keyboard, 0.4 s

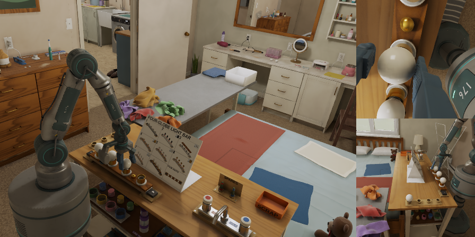R -230 962 1238, 0 100 1, -69 0 -72, 64. Base. Camera 1863, 3 46 89, 100 -7 0

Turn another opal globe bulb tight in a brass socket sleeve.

> d1 q1 x14
